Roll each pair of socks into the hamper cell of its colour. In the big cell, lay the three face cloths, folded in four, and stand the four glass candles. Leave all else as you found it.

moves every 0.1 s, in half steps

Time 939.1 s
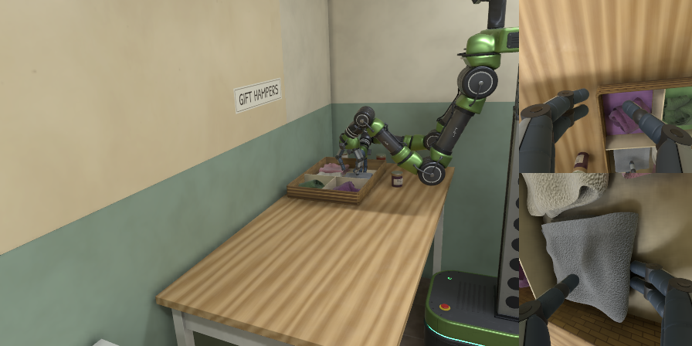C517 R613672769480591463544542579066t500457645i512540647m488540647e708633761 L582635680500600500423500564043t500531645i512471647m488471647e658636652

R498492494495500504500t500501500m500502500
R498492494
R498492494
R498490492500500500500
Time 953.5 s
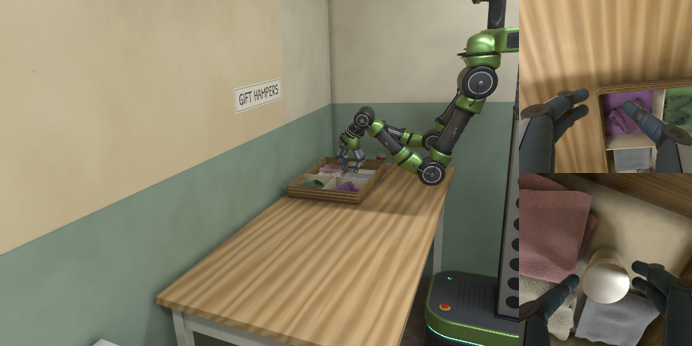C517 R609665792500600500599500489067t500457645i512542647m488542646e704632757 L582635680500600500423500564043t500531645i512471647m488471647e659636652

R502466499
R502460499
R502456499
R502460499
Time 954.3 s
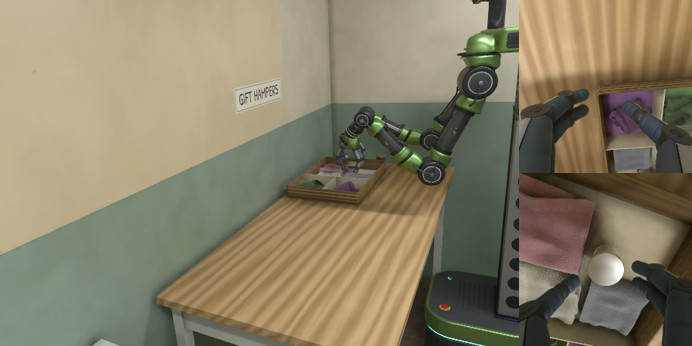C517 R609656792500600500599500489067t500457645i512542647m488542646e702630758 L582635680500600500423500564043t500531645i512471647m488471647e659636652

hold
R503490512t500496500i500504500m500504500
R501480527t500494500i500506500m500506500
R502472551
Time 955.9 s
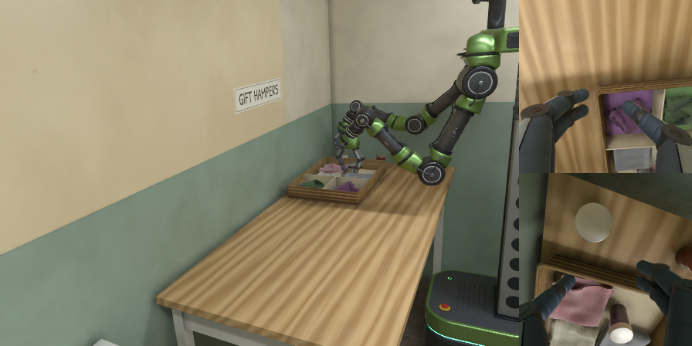C517 R609652839500600500599500489079t500452645i512548647m488547647e693614782 L582635680500600500423500564043t500531645i512471647m488471647e659636651

R501518591
R501514579
R501510562
R503506539
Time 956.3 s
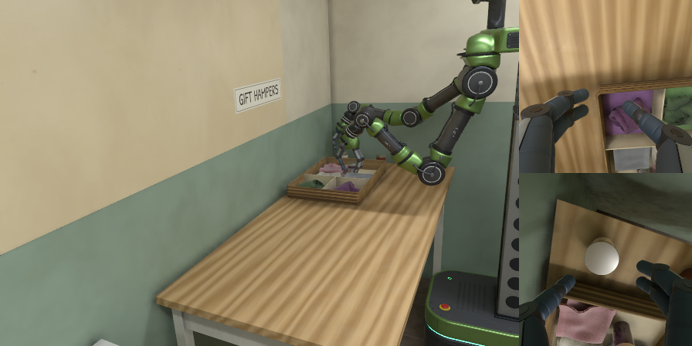C517 R609655851500600500599500489079t500452645i512548647m488547647e691606790 L582635680500600500423500564043t500531645i512471647m488471647e659636652

hold
hold
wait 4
R501498498
R501498496
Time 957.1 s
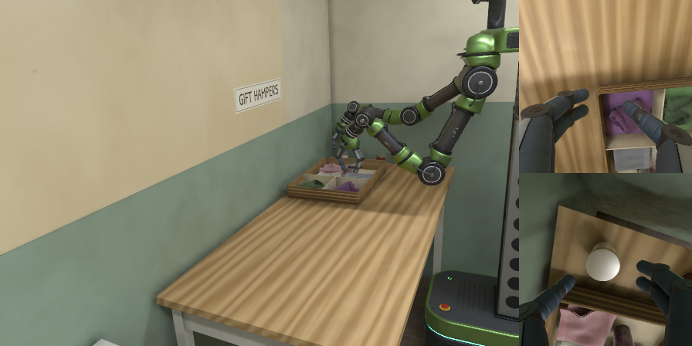C517 R609655853500600500599500489079t500452645i512548647m488547647e690604792 L582635680500600500423500564043t500531645i512471647m488471647e659636652

hold
hold
hold
R502506499
R501514502
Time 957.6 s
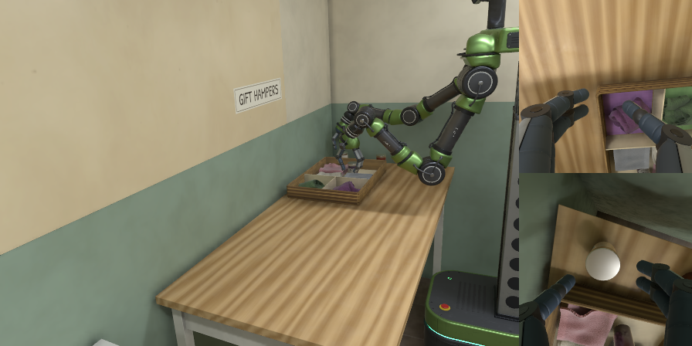C517 R609655853500600500599500489079t500452645i512548647m488547647e690604792 L582635680500600500423500564043t500531645i512471647m488471647e659636652

R499528504
R497538505
R499546502
R501546502
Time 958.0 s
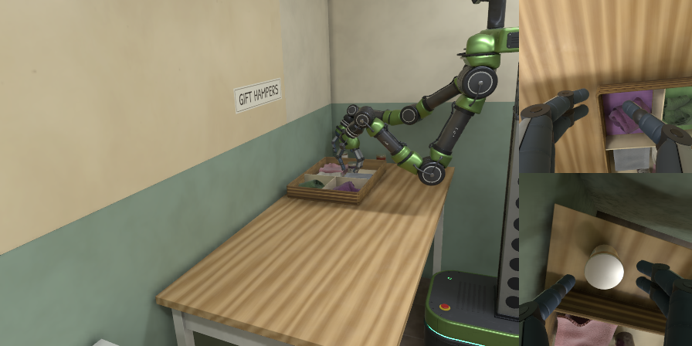C517 R608661853500600500599500489079t500452645i512548647m488547647e690603792 L582635680500600500423500564043t500531645i512471647m488471647e659636652

R502540499
R504532499
R503520497
hold
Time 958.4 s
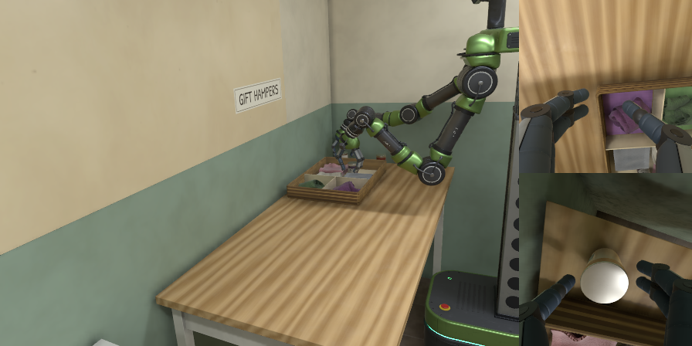C517 R608667854500600500599500489079t500452645i512548647m488547647e689602793 L582635680500600500423500564043t500531645i512471647m488471647e659636652

hold
hold
hold
Rt500505500i500496500m500496500
Rt500513500i500488500m500488500
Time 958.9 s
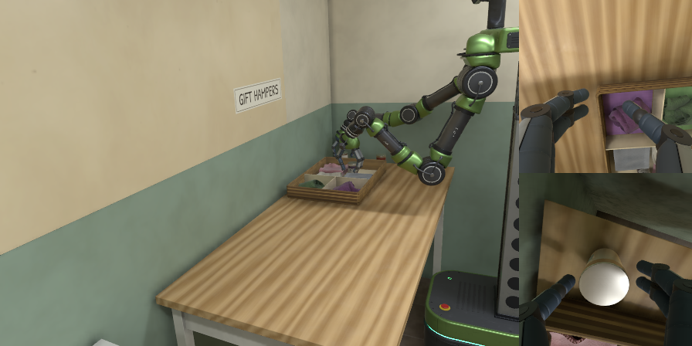C517 R609667853500600500599500489078t500452645i512547647m488547647e689602793 L582635680500600500423500564043t500531645i512471647m488471647e659636652

Ri500488500m500488500
Rt500512500i500488500m500488500
Rt500512500i500488500m500488500
Rt500499500i500488500m500488500
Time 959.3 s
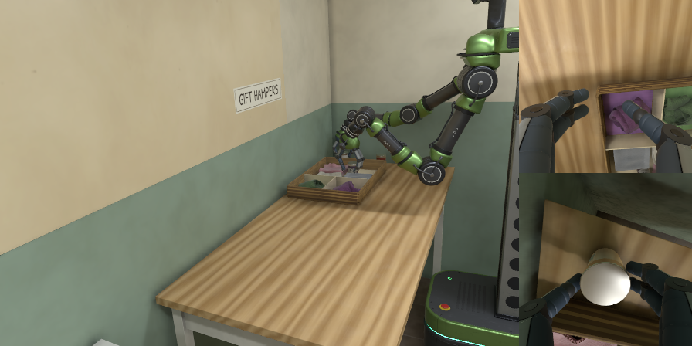C517 R608667853500600500599500489049t500467645i512533647m488533647e689602793 L582635680500600500423500564043t500531645i512471647m488471647e659636652

Rt500502499i500498499m500499499
Rt500512497i500493498m500494498
Rt500523494i500489497m500491497
Rt500523494i500486497m500487497
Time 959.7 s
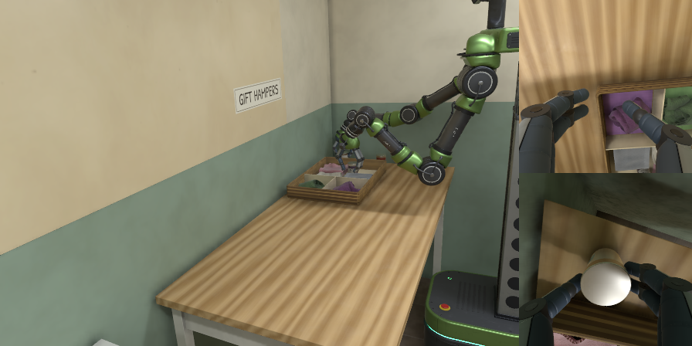C517 R608667853500600500599500489046t500468645i512532647m488531646e689602793 L582635680500600500423500564043t500531645i512471647m488471647e659636652

Rt500522494i500482496m500484497
Rm500483496
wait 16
R502482499
R501468498
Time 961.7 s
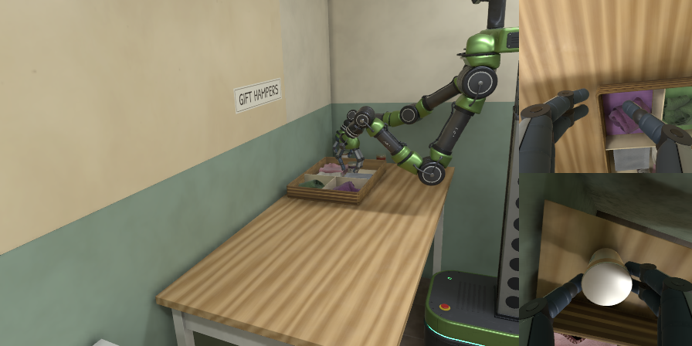C517 R609667853500600500599500489045t500469645i512532647m488531646e689602793 L582635680500600500423500564043t500531645i512471647m488471647e659636652

R503446497
R504432493
R505420488500502500500
R507418479
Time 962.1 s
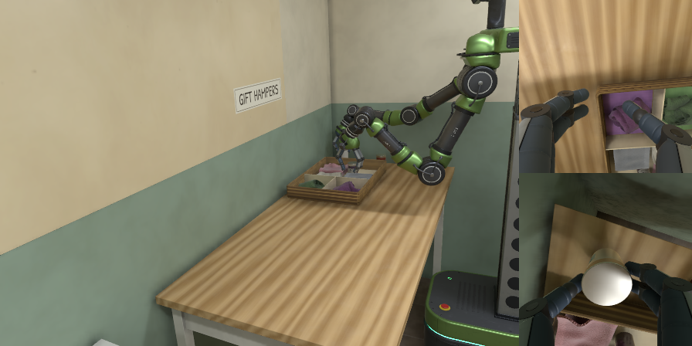C517 R609658853500600500599500489045t500469645i512532647m488531646e690604792 L582635680500600500423500564043t500531645i512471647m488471647e659636652

R508422471500504500500
R511430459500504500500
R514442446500506500500
R517456435500508500500
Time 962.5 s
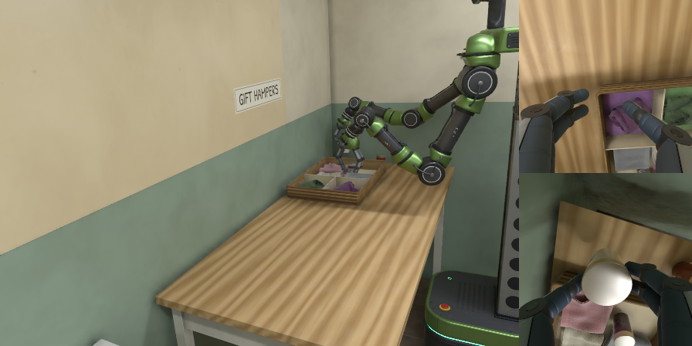C517 R610647848500600500599500487045t500469645i512532647m488531646e691608788 L582635680500600500423500564043t500531645i512471647m488471647e659636652

R519468426500508500500
R518474422500510500500
R519480420499510498500
R519486420499510498500
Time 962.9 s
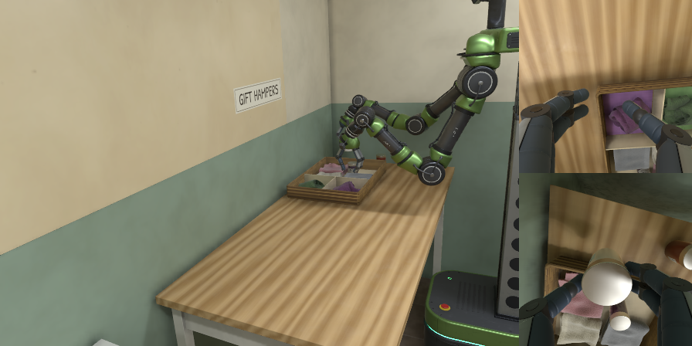C517 R612643836500600501598500482045t500469645i512532647m488531646e694616781 L582635680500600500423500564043t500531645i512471647m488471647e659636652

R519492420498508501500
R520498422498508501500
R519504420500508500500
R520510422499508498500
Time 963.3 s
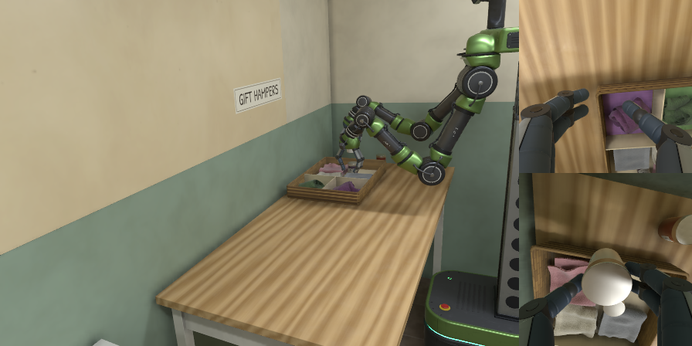C517 R615643823500600500597500477045t500469645i512532647m488531646e697622774 L582635680500600500423500564043t500531645i512471647m488471647e659636652

R519512420500506500500
R518512424500506500500
R517510433500506500500
R514508446
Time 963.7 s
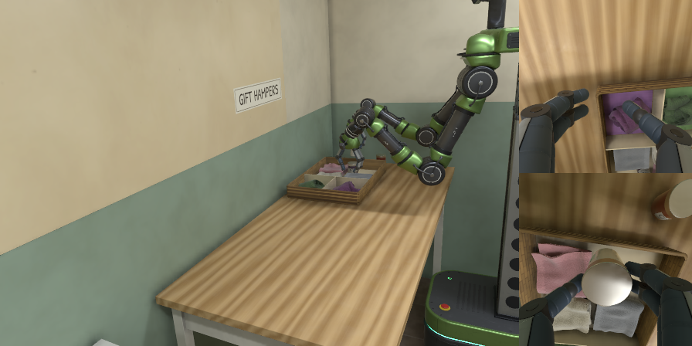C517 R617645811500600500596500473045t500469645i512532647m488531646e701628766 L582635680500600500423500564043t500531645i512471647m488471647e659636652

R509504466
hold
hold
hold
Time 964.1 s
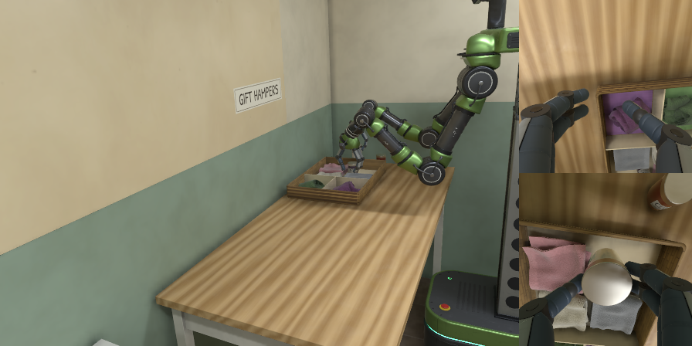C517 R618646807500600500596500472045t500469645i512532647m488531646e703629764 L582635680500600500423500564043t500531645i512471647m488471647e659636652

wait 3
R502498499
hold
hold
R502502499
R502508499
R502516499
R502524499
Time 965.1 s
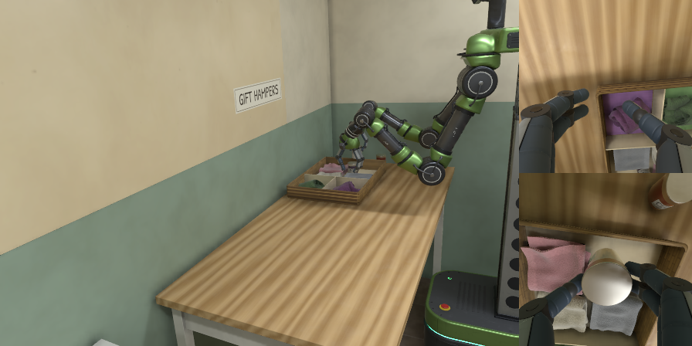C517 R618647807500600500596500472045t500469645i512532647m488531646e703629764 L582635680500600500423500564043t500531645i512471647m488471647e659636652

R502532499
R502538499
R504542499
R504544499
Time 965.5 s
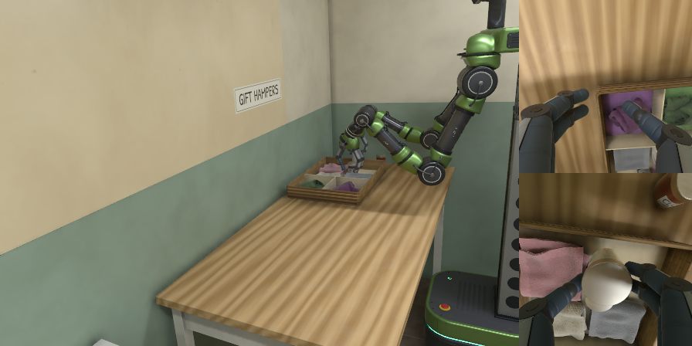C517 R618653807500600500596500472045t500469645i512532647m488531646e705631763 L582635680500600500423500564043t500531645i512471647m488471647e659636652

R502542499
R502540499
R501536498
R503532497
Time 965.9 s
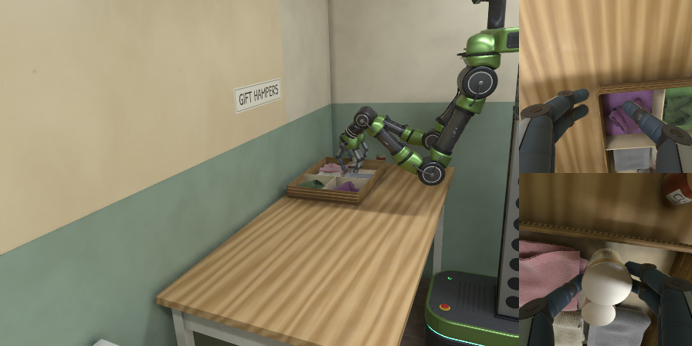C517 R618660807500600500596500472045t500469645i512532647m488531646e707632762 L582635680500600500423500564043t500531645i512471647m488471647e659636652

R501526498
R502520499
R502516499
R502512499
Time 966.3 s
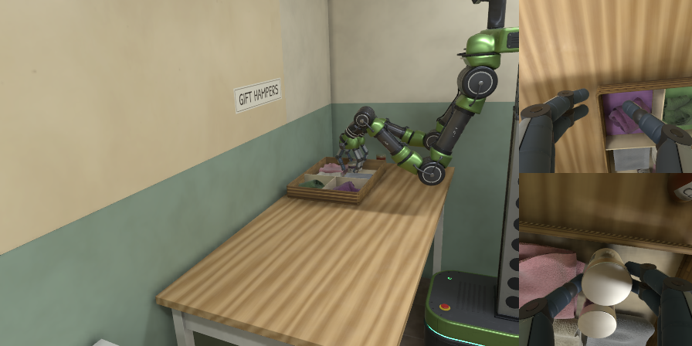C517 R618665807500600500596500472045t500469645i512532647m488531646e708632761 L582635680500600500423500564043t500531645i512471647m488471647e659636652

R502508499
R502504499
R502502499
hold
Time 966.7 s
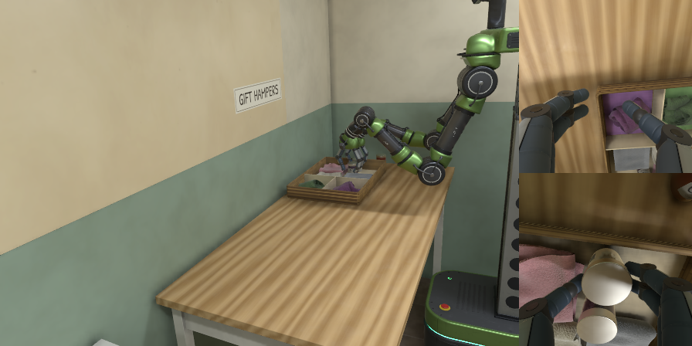C517 R618666807500600500596500472045t500469645i512532647m488531646e708633761 L582635680500600500423500564043t500531645i512471647m488471647e659636652

hold
hold
R502500499t500510498i500490498m500491498
Rt500501500i500499500m500499500
Rt500499500i500502500m500502500
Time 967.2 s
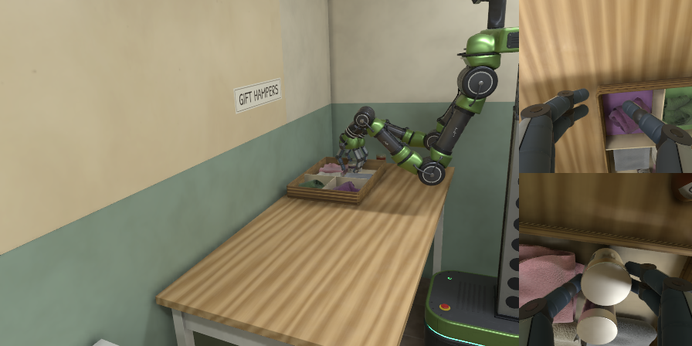C517 R618666807500600500596500472048t500467645i512533647m488531646e708633761 L582635680500600500423500564043t500531645i512471647m488471647e659636652

Rt500498500i500503500m500503500
Rt500497500i500504500m500504500
R502500499t500493500i500508500m500508500
Rt500491500m500508500
Rt500493500
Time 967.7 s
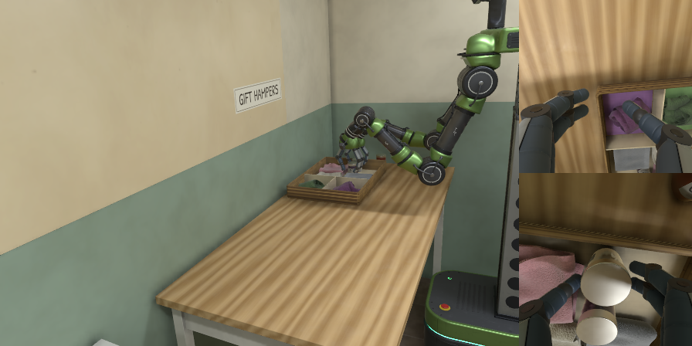C517 R618666807500600500596500472062t500460645i512540647m488539646e708633761 L582635680500600500423500564043t500531645i512471647m488471647e659636652

hold
hold
R502494499
R502488499
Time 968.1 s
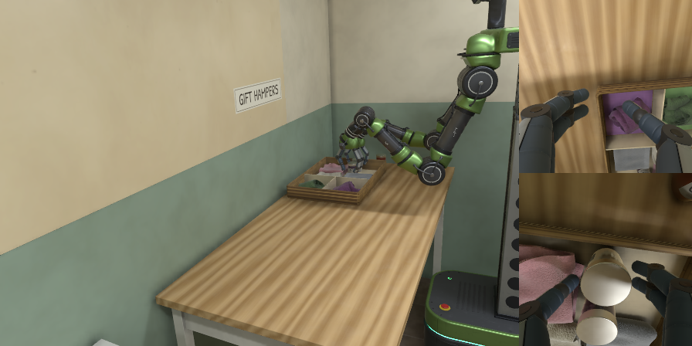C517 R618666807500600500596500472067t500457645i512542647m488541646e708633761 L582635680500600500423500564043t500531645i512471647m488471647e659636652

R502480499
R502474499
R502468499
R502464499
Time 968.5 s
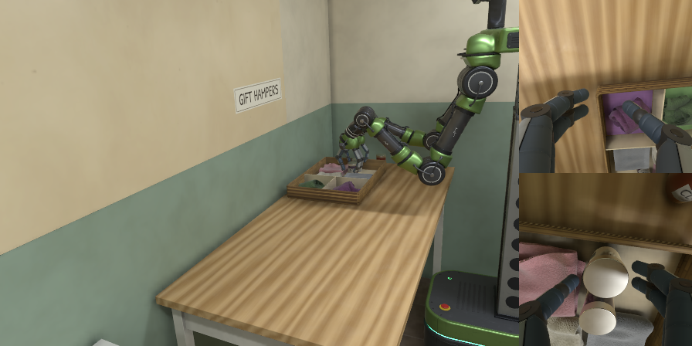C517 R618662807500600500596500472067t500457645i512542647m488541646e708632761 L582635680500600500423500564043t500531645i512471647m488471647e659636652

R502458499
R502456499
R502466499
hold
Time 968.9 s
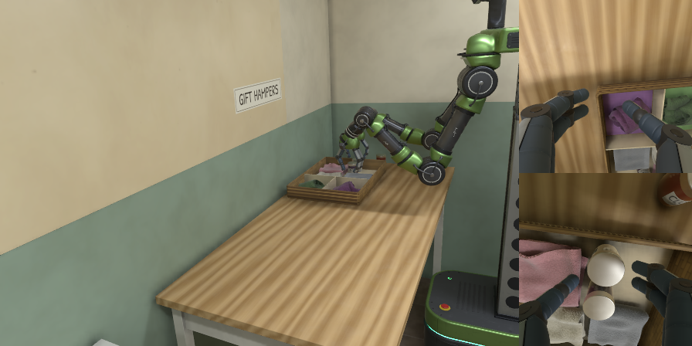C517 R618657807500600500596500472068t500457645i512542647m488541646e706631762 L582635680500600500423500564043t500531645i512471647m488471647e659636652

hold
hold
hold
R511488503t500496500i500504500m500504500
R524480510t500494500i500506500m500507500
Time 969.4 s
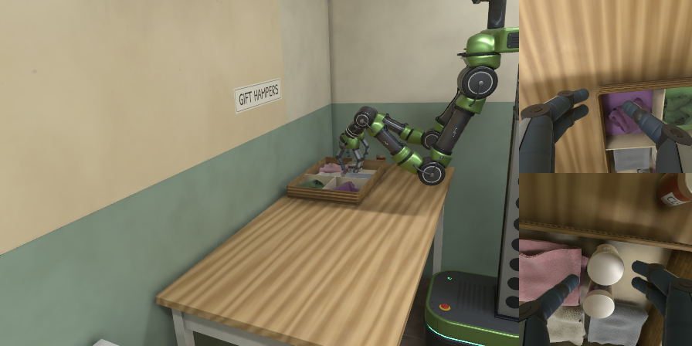C517 R619656807500600500596500472069t500456645i512542647m488542646e706631762 L582635680500600500423500564043t500531645i512471647m488471647e659636652

R543472521500498500500
R560472529500496500500
R574476535500494500500
R581482537500490500500i500501500
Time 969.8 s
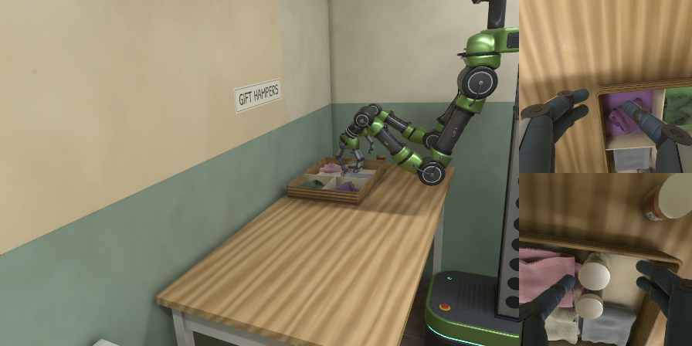C517 R627652811500600500597500474079t500451645i512547647m488548646e709633763 L582635680500600500423500564043t500531645i512471647m488471647e658636652

R586490540500490500500
R586494540500488500500
R586502538500488500500
R586508538499488498500
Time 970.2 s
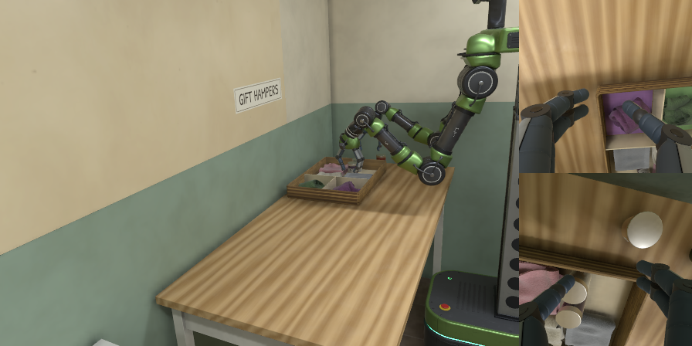C517 R640651817499600500598501480079t500451645i512548647m488548646e716635764 L582635680500600500423500564043t500531645i512471647m488471647e658636652

R583514537499488498500
R581518536500488500500
R571518530500488500500
R556514524
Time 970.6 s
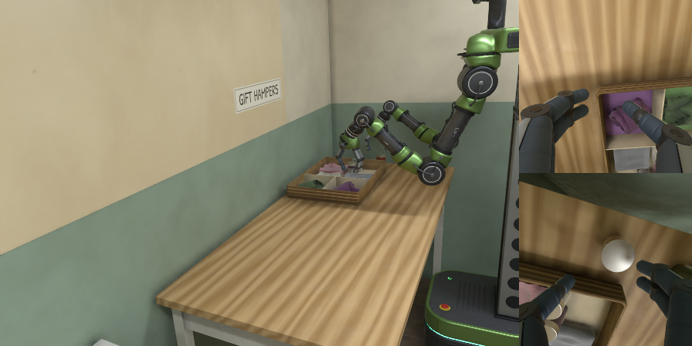C517 R653653823500600500599500487079t500451645i512548647m488548646e723637764 L582635680500600500423500564043t500531645i512471647m488471647e658636652

R537508514
R519504507
hold
hold
